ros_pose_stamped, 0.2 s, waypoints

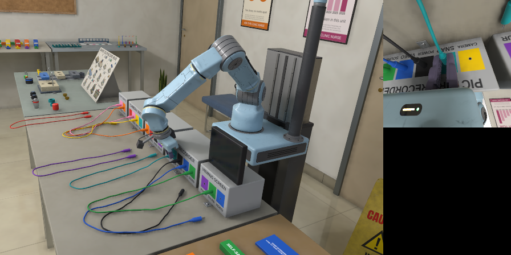R 500 84 58, -34 0 -94, 0 -100 0, 11. Base. Camera 1021 1116 630, -48 -80 -37, -87 49 7
pose: {position: {x: 0.5001, y: 0.0844, z: 0.0578}, orientation: {x: -0.985, y: -0.002, z: 0.174, w: 0.002}}
gripper: {position: 0.0112}
base: {forward: 0.0000, left: 0.0000, turn_left: 0.000}

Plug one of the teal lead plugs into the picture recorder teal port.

pose: {position: {x: 0.5023, y: 0.0840, z: 0.0578}, orientation: {x: -0.985, y: -0.002, z: 0.174, w: 0.002}}
gripper: {position: 0.0244}
base: {forward: 0.0000, left: -0.0001, turn_left: 0.000}
